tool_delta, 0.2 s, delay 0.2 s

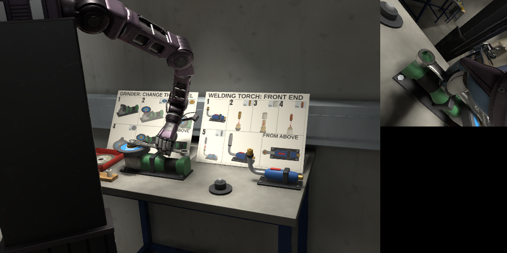R -112 469 1225, -14 99 5, -36 0 -93, 0, tips 14 41 99, 16 48 103, 4 45 101, -10 48 102, -24 55 92. Base. Camera 550, -2 29 96, 100 7 0

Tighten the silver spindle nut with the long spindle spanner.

R499502485500514502500t502517491i500481491m500497499r500497500l501494499 B500500500
